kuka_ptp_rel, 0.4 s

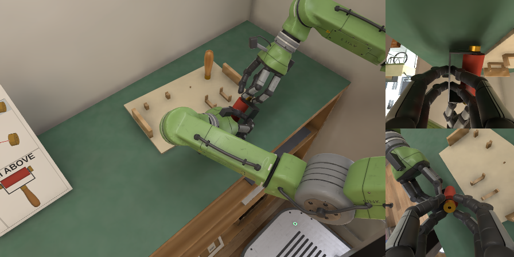R joints -16 -41 90 52 65 -102 88, 431 47 115, 8 59 -80, 80 -52 -31, 14, tips 19 -15 147, 18 14 146, -18 15 147, -18 -14 146. L joints 18 -25 56 61 110 -144 -136, 394 102 63, -9 -81 -57, 99 -12 1, 0, tips 18 5 146, 18 -7 145, -18 -7 146, -18 5 146. Torso joints 802. Base. Camera 118 552 712, 44 -41 -80, -67 -74 1

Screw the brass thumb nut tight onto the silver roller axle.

R: PTP_REL {A1 0.21, A2 0.20, A3 -0.74, A4 1.11, A5 0.37, A6 -0.88, A7 -5.02}
R: GRIP(15.2)
